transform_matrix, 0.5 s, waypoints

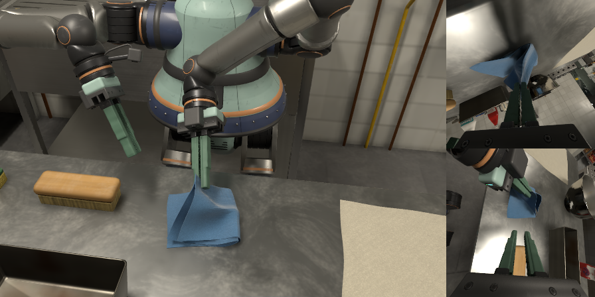R 430 -93 110, 42 47 -78, 88 0 48, 15. L 463 43 74, 84 16 -52, 3 94 33, 3. Camera 986 155 608, -76 -11 -65, -14 99 0
right matrix: -0.226 0.879 0.419 0.430 0.883 0.003 0.470 -0.093 0.412 0.476 -0.777 0.110; gripper: 0.015
left matrix: -0.539 0.026 0.842 0.463 0.294 0.942 0.159 0.043 -0.789 0.333 -0.515 0.074; gripper: 0.003

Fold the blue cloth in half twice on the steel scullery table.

right matrix: -0.227 0.879 0.419 0.430 0.883 0.003 0.470 -0.093 0.412 0.476 -0.777 0.110
left matrix: -0.407 0.631 0.661 0.452 0.855 0.517 0.032 0.015 -0.322 0.578 -0.750 0.046; gripper: 0.000
